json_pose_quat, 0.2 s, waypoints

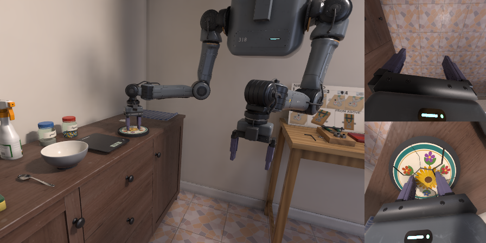R 267 -577 831, 0 -1 -100, 88 -48 0, 51. L 454 95 905, 0 0 -100, 0 100 0, 94. Base. Camera 1053 193 1171, -84 -48 -26, -51 86 5
{"right": {"position": [0.267, -0.577, 0.831], "rotation": [0.002, 0.861, 0.509, -0.001], "gripper": 0.051}, "left": {"position": [0.454, 0.095, 0.905], "rotation": [0.000, 0.000, -1.000, 0.000], "gripper": 0.094}, "base": [0.000, 0.000, 0.000]}

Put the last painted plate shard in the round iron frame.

{"right": {"gripper": 0.091}}
